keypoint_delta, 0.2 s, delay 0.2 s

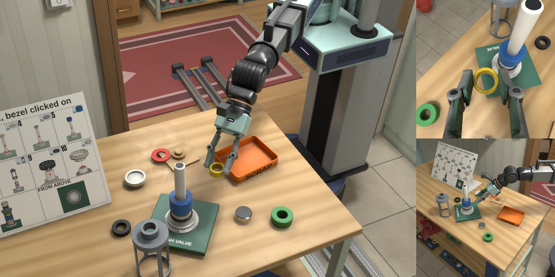R 31 850 869, -33 67 -67, -90 0 44, 35. Camera 1021, 1 66 75, 100 -1 0

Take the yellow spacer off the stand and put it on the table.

R522591550497502502510501493
